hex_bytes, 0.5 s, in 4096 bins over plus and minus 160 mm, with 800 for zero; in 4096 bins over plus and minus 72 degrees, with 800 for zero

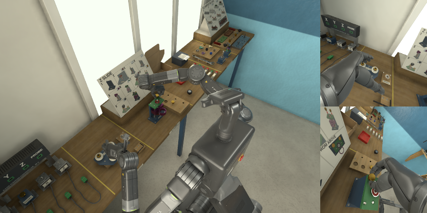R -38 971 973, 0 100 0, 75 0 66, 18, tips 12 30 124, 24 64 126, 6 61 125, -10 41 58, -22 40 52. L -249 932 577, 4 64 76, 100 0 -5, 96, tips 15 12 123, 21 -106 124, 4 -106 125, -13 -107 122, -28 -104 102. Base. Camera 1145, -1 74 67, 100 2 0

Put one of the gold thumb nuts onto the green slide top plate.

8008098057FF7FF272B977DC7388278098908157FF8878188017FE80F7FE7F880E805804803800800800000800800800800800800800800800800800800800800800800800800
